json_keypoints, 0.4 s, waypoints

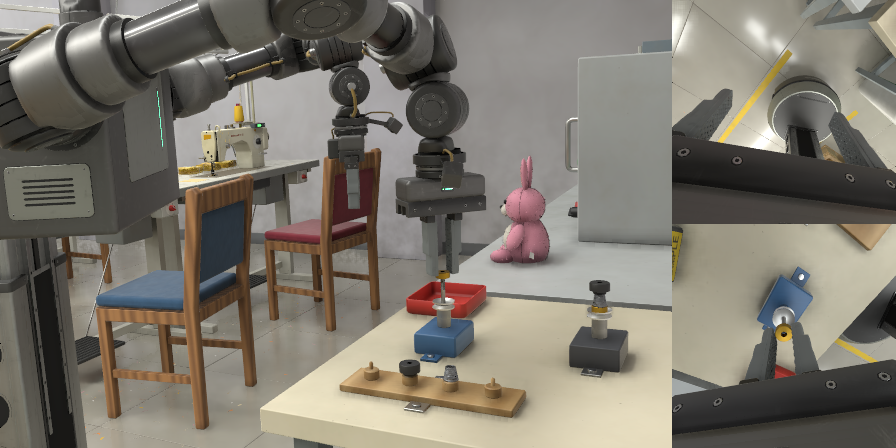R 566 -166 116, 0 0 -100, -95 -31 0, 19. L 445 259 155, 0 0 -100, 0 -100 0, 110. Camera 468 -1157 351, -4 98 -17, 100 3 -5
{"right": {"points": [566.5, -166.6, 236.1, 584.6, -160.5, 116.1, 547.9, -172.4, 116.1]}, "left": {"points": [445.1, 259.1, 274.8, 444.9, 194.0, 154.8, 445.0, 324.0, 154.8]}}

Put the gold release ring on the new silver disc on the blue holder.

{"right": {"points": [566.6, -166.3, 225.8, 582.7, -161.0, 105.8, 549.9, -171.7, 105.8]}, "left": {"points": [445.7, 258.7, 275.0, 445.5, 193.7, 155.1, 445.7, 323.7, 155.0]}}
